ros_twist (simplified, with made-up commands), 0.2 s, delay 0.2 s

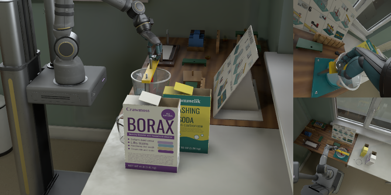R 426 47 173, 0 0 -100, 76 -65 0, 15, tips 2 25 102, 15 55 105, 3 51 103. Base. Camera 692 -1731 821, -15 89 -42, 99 16 -1

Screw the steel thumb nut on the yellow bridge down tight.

twist: {linear: {x: 0.001, y: 0.007, z: 0.003}, angular: {x: -0.01, y: -0.03, z: 1.54}}
gripper: {position: 0.022}
thumb: {thumb_x: 0.002, thumb_y: -0.008, thumb_z: 0.000}
index: {index_x: 0.002, index_y: 0.010, index_z: -0.004}
middle: {middle_x: 0.003, middle_y: 0.011, middle_z: -0.001}
cmd_vel: {linear: {x: 0.002, y: 0.001}, angular: {z: 0.00}}
